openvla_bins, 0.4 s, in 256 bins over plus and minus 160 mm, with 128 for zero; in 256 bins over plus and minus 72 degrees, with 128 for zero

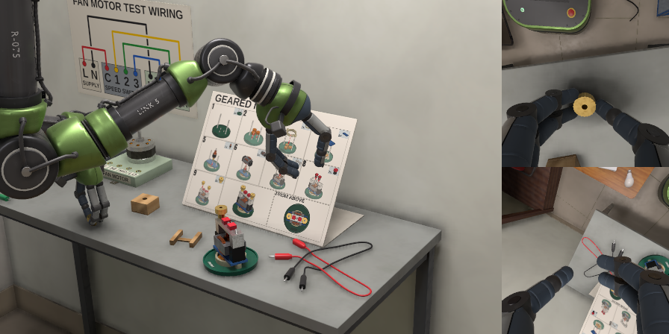R 94 -7 1388, 36 81 47, -93 28 22, 28, tips 0 -23 146, 12 22 146, -12 22 147. L -370 113 1886, 4 92 39, -65 -27 71, 17, tips 0 19 145, 12 -16 146, -12 -15 146. Base. Camera 855, -4 -92 -39

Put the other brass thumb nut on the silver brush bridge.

128 128 128 128 128 128 56 128 128 128 128 128 128 128 128 128 138 113 114 133 136 125 5 128 128 128 128 128 128 128 128 128 128 128 128
